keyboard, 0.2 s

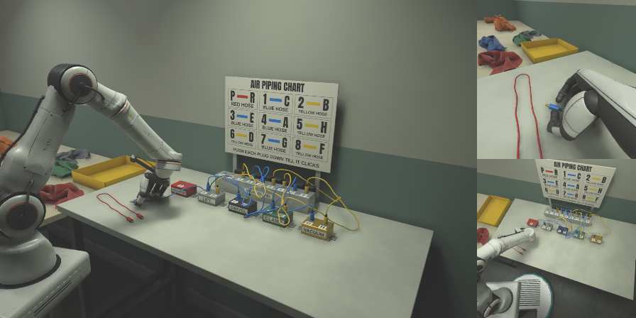R -396 594 1292, -49 87 -5, -10 0 99, 10, tips 24 44 155, 25 89 157, 9 62 105, -14 57 94, -31 56 84. Base. Camera 596, 0 30 95, 100 -1 0

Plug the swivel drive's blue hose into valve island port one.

> f3 w1 x1
